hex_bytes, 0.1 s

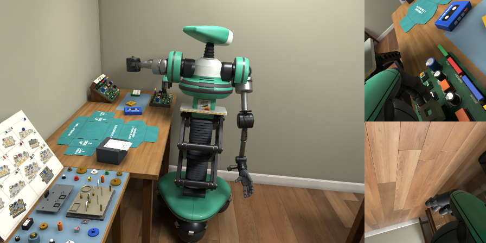R 454 1095 1478, -39 1 -92, 61 75 -25, 96, tips 15 -12 123, 21 106 124, 4 106 125, -13 107 122, -28 104 102. L -81 666 2026, 1 100 -2, 7 2 100, 26, tips 15 -25 124, 24 -66 125, 7 -65 126, -10 -43 56, -22 -42 51. Base. Camera 1546, 3 41 91, 100 -7 0

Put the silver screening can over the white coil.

800800800800800800000800800800800800800800800800800800800800800800800800800800800800E3F800800800800800800800800800800800800800800800800800800
